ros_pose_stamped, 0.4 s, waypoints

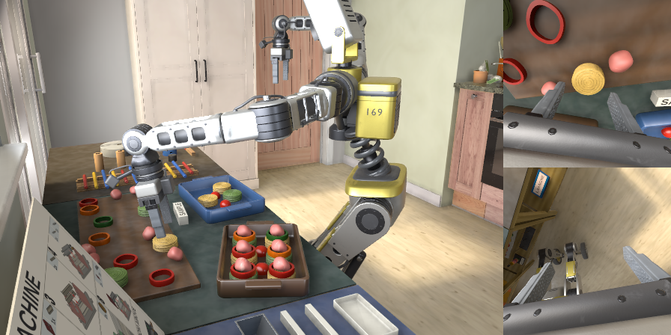R 349 -308 311, 0 0 -100, 0 -100 0, 110. L 332 586 70, -16 -6 -98, 36 -93 0, 69. Base. Camera -219 1365 502, 37 -88 -30, -92 -38 -2
right_pose: {position: {x: 0.3491, y: -0.3075, z: 0.3108}, orientation: {x: -1.000, y: 0.000, z: 0.000, w: 0.000}}
right_gripper: {position: 0.1100}
left_pose: {position: {x: 0.3317, y: 0.5859, z: 0.0703}, orientation: {x: 0.979, y: 0.183, z: -0.087, w: 0.015}}
left_gripper: {position: 0.0691}
base: {forward: 0.0000, left: 0.0000, turn_left: 0.000}

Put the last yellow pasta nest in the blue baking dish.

right_pose: {position: {x: 0.3492, y: -0.3075, z: 0.3107}, orientation: {x: -1.000, y: 0.000, z: 0.000, w: 0.000}}
left_pose: {position: {x: 0.3318, y: 0.5857, z: 0.0350}, orientation: {x: 0.979, y: 0.182, z: -0.087, w: 0.015}}
left_gripper: {position: 0.0631}
